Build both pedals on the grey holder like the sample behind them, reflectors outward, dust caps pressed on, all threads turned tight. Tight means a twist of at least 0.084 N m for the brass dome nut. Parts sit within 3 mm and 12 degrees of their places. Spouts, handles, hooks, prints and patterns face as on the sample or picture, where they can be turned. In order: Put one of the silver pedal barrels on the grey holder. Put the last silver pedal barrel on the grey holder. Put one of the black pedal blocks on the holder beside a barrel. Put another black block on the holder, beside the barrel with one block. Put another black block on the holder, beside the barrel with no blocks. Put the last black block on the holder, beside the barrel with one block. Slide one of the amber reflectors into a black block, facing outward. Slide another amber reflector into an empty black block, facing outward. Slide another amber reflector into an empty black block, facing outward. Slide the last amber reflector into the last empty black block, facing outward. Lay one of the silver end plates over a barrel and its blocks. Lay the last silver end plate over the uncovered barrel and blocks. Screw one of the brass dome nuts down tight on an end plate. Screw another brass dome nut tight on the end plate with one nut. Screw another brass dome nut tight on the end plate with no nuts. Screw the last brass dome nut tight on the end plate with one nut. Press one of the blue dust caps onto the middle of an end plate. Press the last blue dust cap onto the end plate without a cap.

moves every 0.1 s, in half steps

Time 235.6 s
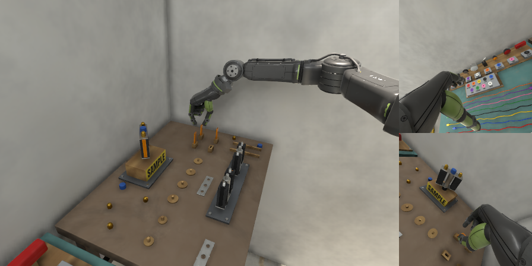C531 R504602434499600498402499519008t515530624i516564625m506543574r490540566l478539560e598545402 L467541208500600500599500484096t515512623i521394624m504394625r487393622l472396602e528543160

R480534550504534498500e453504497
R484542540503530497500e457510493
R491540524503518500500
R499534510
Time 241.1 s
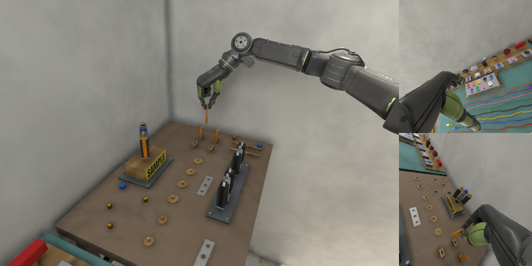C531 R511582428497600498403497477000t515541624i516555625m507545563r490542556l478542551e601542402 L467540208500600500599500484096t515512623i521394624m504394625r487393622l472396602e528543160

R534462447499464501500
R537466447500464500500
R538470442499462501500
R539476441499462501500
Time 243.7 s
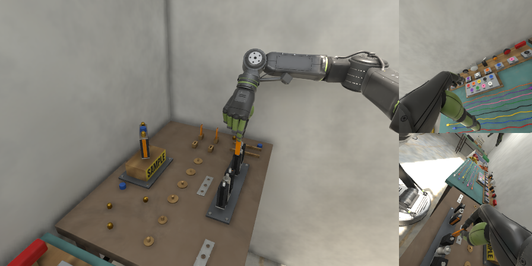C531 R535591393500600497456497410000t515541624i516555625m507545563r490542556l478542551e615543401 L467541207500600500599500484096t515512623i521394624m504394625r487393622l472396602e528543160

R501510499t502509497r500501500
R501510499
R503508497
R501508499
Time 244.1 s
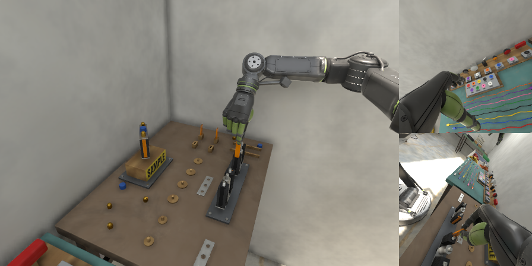C531 R535594394500600497456497410000t515541624i516555625m507545563r490543556l478542551e615543401 L467541207500600500599500484096t515512623i521394624m504394625r487393622l472396602e528543160

R501506499
hold
R503500497
hold
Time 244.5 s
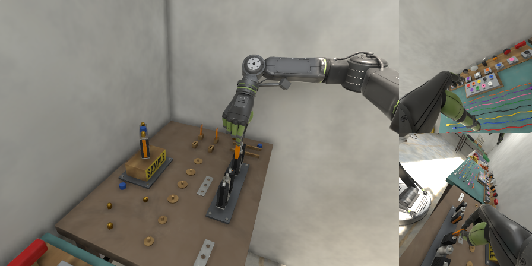C531 R535595393500600497456497410000t515541624i516555625m507545563r490543556l478542551e615543401 L467541207500600500599500484096t515512623i521394624m504394625r487393622l472396602e528543160

hold
R501508499
R501518499
R501526499
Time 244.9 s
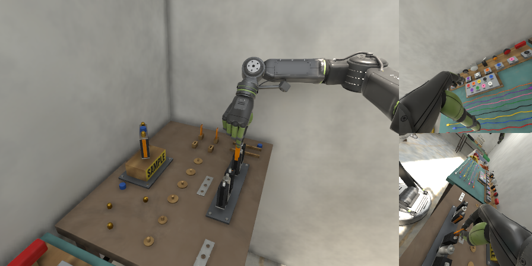C531 R535597393500600497456497410000t515541624i516555625m507545563r490543556l478542551e615543401 L467541207500600500599500484096t515512623i521394624m504394625r487393622l472396602e528543160

R501528499
R501524499
R501516499
hold
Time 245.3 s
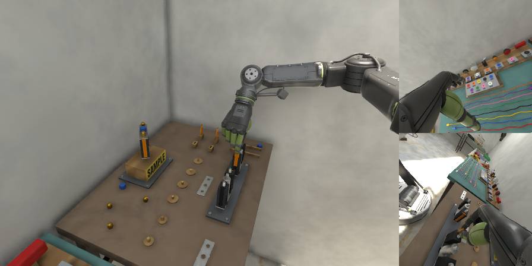C531 R535603393500600497456497410000t515541624i516555625m507545563r490543556l478542551e614544401 L467541207500600500599500484096t515512623i521394624m504394625r487393622l472396602e528543160

R503500497
hold
hold
Rt501507497i501493497
Rt500502499i500498499
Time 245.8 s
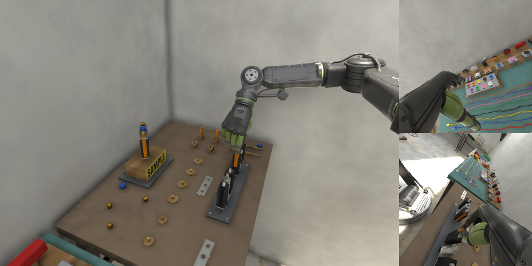C531 R535603393500600497456497410000t515540624i516555625m507545563r490543556l478542551e614544401 L467541207500600500599500484096t515512623i521394624m504394625r487393622l472396602e528543160

Rt500499500i500501500
Rt500497500i499503500
Rt500495500i499505500
Rt500491500i499508500m500500502r500498503l500498504
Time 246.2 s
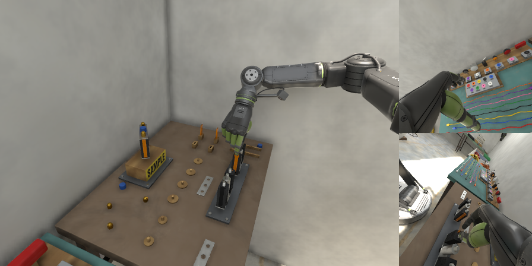C531 R535603393500600497456497410001t515536624i516560625m507545563r490543556l478542551e614544401 L467541207500600500599500484096t515512623i521394624m504394625r487393622l472396602e528543160

Rt500493500i499504500m500499507r500499503l500499503
Rm500499505r500498506l501498505
Rr500500504l501500503
Rm500499504r500500504l500500503
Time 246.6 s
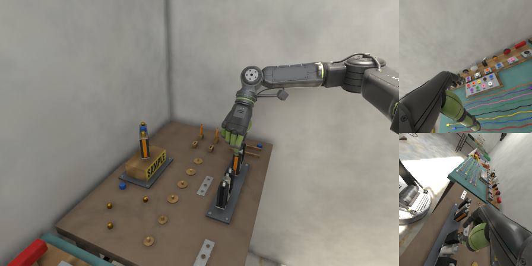C531 R535603393500600497456497410007t515531624i515563625m507543569r490541562l479540556e614544401 L467541207500600500599500484096t515512623i521394624m504394625r487393622l472396602e528543160

Rr500500502l500500502
Ri500500501r500500502
R501494499m499500502r500500502l500500501
R501480501500506500500m499501502l500500501
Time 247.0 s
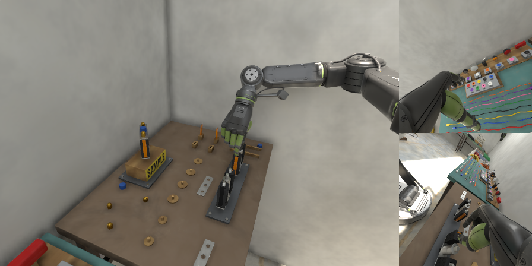C531 R535603393500600497455497411007t515531624i515563626m506542573r490541565l478540558e614544401 L467541207500600500599500484096t515512623i521394624m504394625r487393622l472396602e528543160

R500466506500514500500r500499501
R498462520500524500500m500501501r500499501
R495466534501532499500
R493474545501536499500l501499501
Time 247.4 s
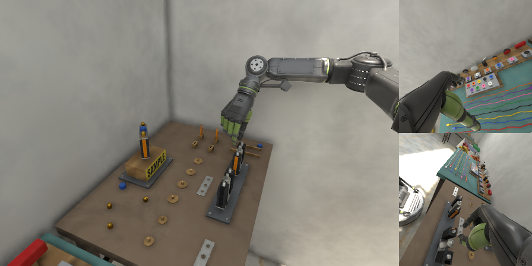C531 R534596399500600497439498421008t515531624i515563626m506543574r490540566l478540559e617543401 L467540207500600500599500484096t515512623i521394624m504394625r487393622l472396602e528543160

R491482550500536500500
R492490553500534500500
R492494553501536501500
R493496551503536500500
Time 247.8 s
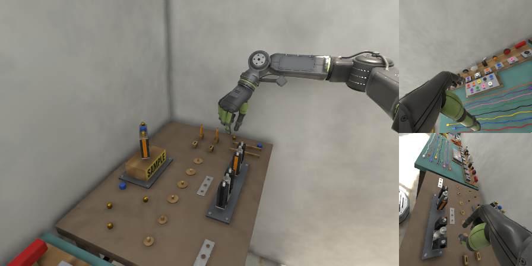C531 R532594409499600497422498437008t515531624i515563626m506543574r490540566l479539560e618543400 L467541207500600500599500484096t515512623i521394624m504394625r487393622l472396602e528543160

R493498551501536499500
R493500551500536500500
R493504551501536501500
R493506551503534500500
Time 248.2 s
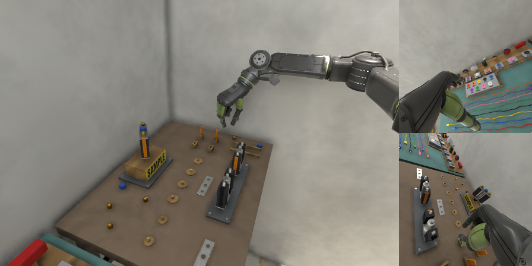C531 R529595422499600498407498464008t515531624i515563626m506543574r490540566l479539560e618543400 L467541208500600500599500484096t515512623i521394624m504394625r487393622l472396602e528543160

R491506550501534499500
R491508550501536499500
R491510550503536500500
R491512550503536500500
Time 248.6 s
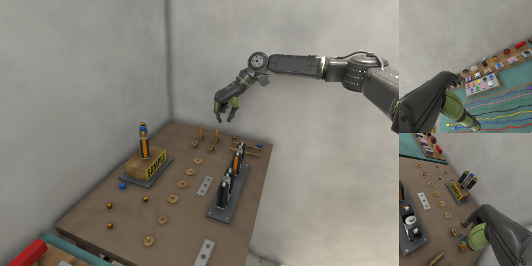C531 R527597432499600498401499486008t515531624i515563626m506543574r490540566l479539560e615543401 L467541208500600500599500484096t515512623i521394624m504394625r487393622l472396602e528543160

R493514548501536501500
R493516548501536501500
R493518548503536500500
R493522545501536499500
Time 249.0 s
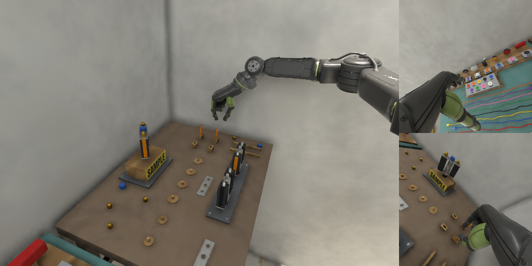C531 R525602444499600499401499516008t515531624i515563626m506543574r490540566l479539560e612544401 L467540208500600500599500484096t515512623i521394624m504394625r487393622l472396602e528543160

R494526541500534500500
R494532536501532501500
R495538528503530500500
R499536518501518499500
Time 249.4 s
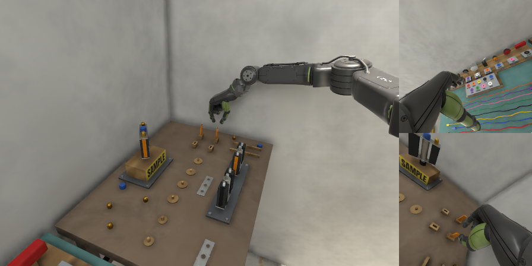C531 R523610452499600499408500538008t515531624i515563626m506543574r490540566l479539560e607546402 L467541208500600500599500484096t515512623i521394624m504394625r487393622l472396602e528543160

R500530506
R503516500
hold
hold
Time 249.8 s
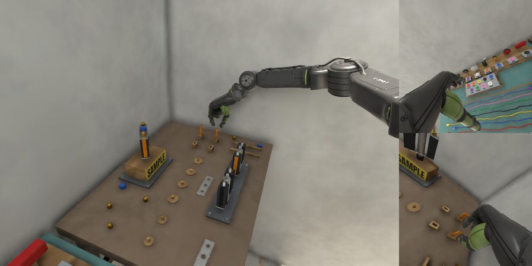C531 R523614453500600499408500539008t515531624i515563626m506543574r490540566l479539560e605547402 L467540208500600500599500484096t515512623i521394624m504394625r487393622l472396602e528543160

R500496497
hold
hold
hold
hold
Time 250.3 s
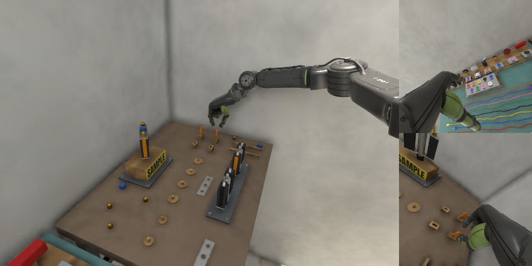C531 R523614453500600499408500539008t515531624i515563626m506543574r490540566l479539560e605547402 L467541208500600500599500484096t515512623i521394624m504394625r487393622l472396602e528543160

R503510497501502501500
R504522498
R504526498501502501500
R504520498
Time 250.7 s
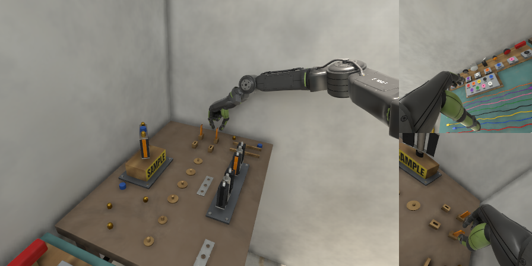C531 R523618453499600500408499540008t515531624i515563626m506543574r490540566l479539560e605547402 L467540208500600500599500484096t515512623i521394624m504394625r487393622l472396602e528543160

R501510499
R501500499
hold
hold
hold
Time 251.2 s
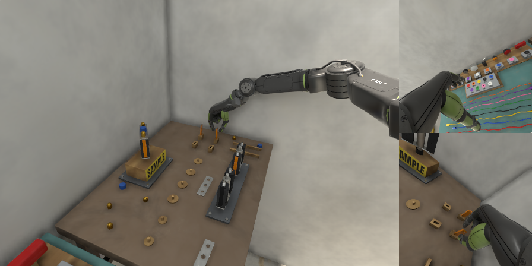C531 R523620453499600500408499540008t515531624i515563626m506543574r490540566l479539560e604548402 L467540208500600500599500484096t515512623i521394624m504394625r487393622l472396602e528543160

Rt500504501i501493500
hold
Rt500504500i501492499
Rt500506499i501493499
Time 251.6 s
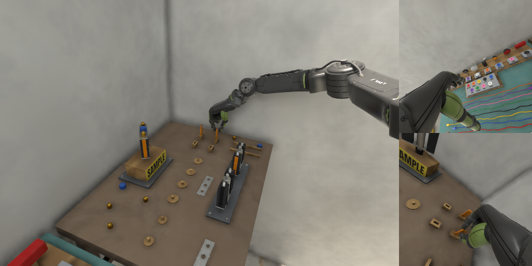C531 R523619453499600500408499540001t515534625i516556626m506543574r490540566l479539560e604548402 L467541208500600500599500484096t515512623i521394624m504394625r487393622l472396602e528543160

Rt500506500i500494500
hold
Rt500502499i500496498
Rt501506497i501493497m500500498r500500498l500501498
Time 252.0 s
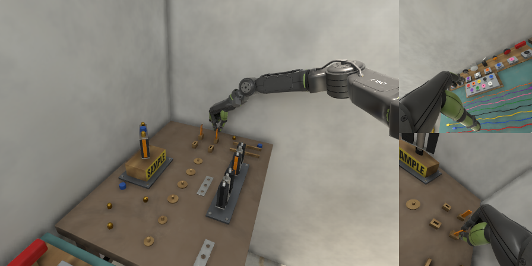C531 R523619453499600500408499540000t515537625i516553626m506543574r490540566l479539560e605548402 L467540207500600500599500484096t515512623i521394624m504394625r487393622l472396602e528543160

Rt502512495i502490496m500500497r500500497l501500497
Ri501493496m500500497r500500497l501500497
R503496497i501494497m500500497r500500497l501500497
R503484497m500500497r500500497
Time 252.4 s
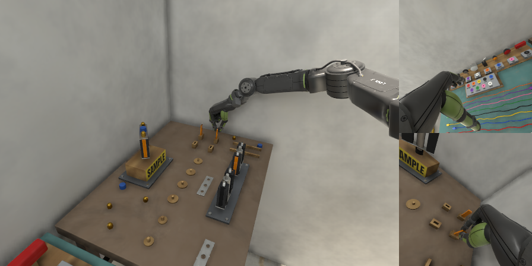C531 R523619453499600500408499540000t515537624i517552625m506544571r490540563l479539556e605548402 L467541208500600500599500484096t515512623i521394624m504394625r487393622l472396602e528543160

R503468497t501511496i502491496m500500497r500500497l500500498
R500450494500494500500t501510497i502490496m500500497r500500497l500500498
R500436489500484500500
R499428475500474500500m500500497r500501497l500501498
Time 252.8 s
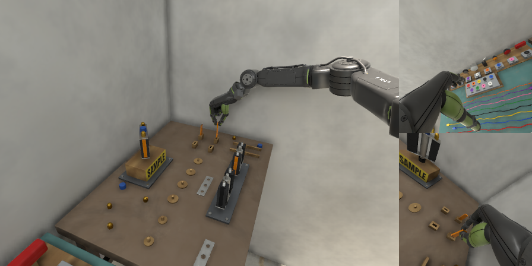C531 R523610452499600500406499535000t515538624i517552625m506544567r491540559l479539554e607546402 L467540208500600500599500484096t515512623i521394624m504394625r487393622l472396602e528543160

R499426458499468501500
R498434441499464501500m500500497
R500444431499464501500m500501498r499501499l500501499
R498452424499464501500
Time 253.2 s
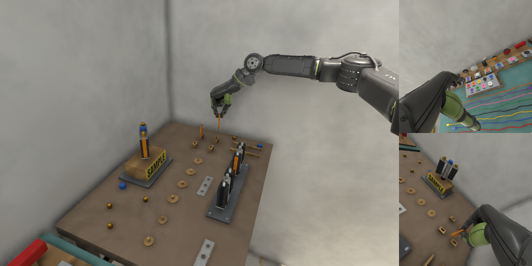C531 R523597441498600500401498511000t515538624i517552625m506544564r490541557l479540552e612543401 L467540207500600500599500484096t515512623i521394624m504394625r487393622l472396602e528543160

R498458421499464501500
R498466418499462501500r500501499l500501499
R498470415499464501500
R498472415499464501500e507504501
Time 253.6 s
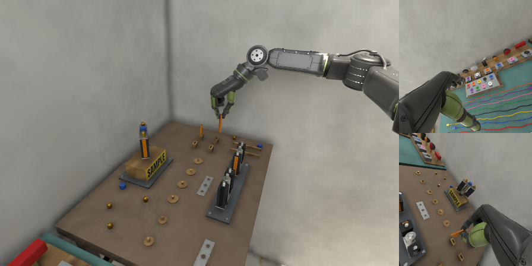C531 R522589423497600499401497483000t515538624i517552625m506545563r490542556l478542551e616542401 L467541208500600500599500484096t515512623i521394624m504394625r487393622l472396602e528543160

R498474415499464501500e504506501
R498480412497464500500
R496482414497464500500
R496484414499464501500
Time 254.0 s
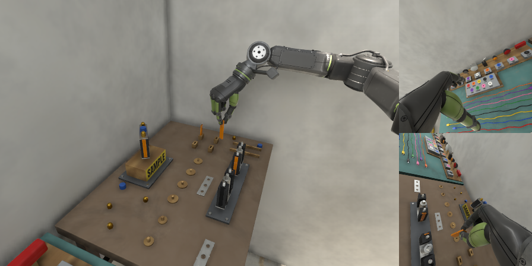C531 R522585405497600497410496458000t515538624i517552625m506545563r490542556l478542551e617543401 L467540207500600500599500484096t515512623i521394624m504394625r487393622l472396602e528544161

R498486412499464501500
R499488411497464503500
R498490412497464503500
R496494411499464501500
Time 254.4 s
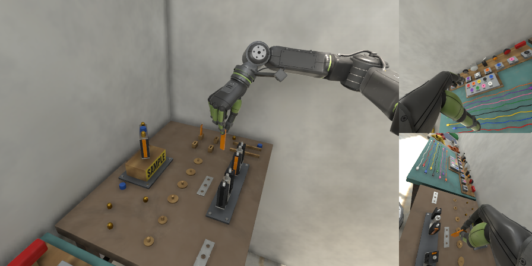C531 R522583387496600496424494435000t515538624i517552625m506545563r490542556l478542551e614543401 L467541207500600500599500484096t515512623i521394624m504394625r487393622l472396602e528544161

R496498411499464501500
R498500412499464501500
R498504415499464501500e465500502
R498510424499470501500e466498501
